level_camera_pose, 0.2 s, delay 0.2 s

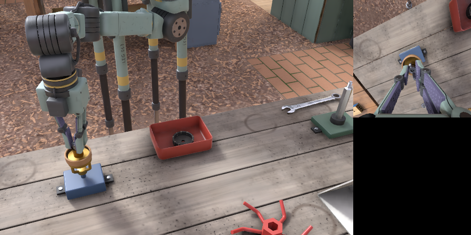R -221 505 578, 0 100 0, 100 0 -9, 15. Camera 648, 0 61 79, 100 0 0
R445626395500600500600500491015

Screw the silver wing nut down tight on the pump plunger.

R445626395500600500575500434000
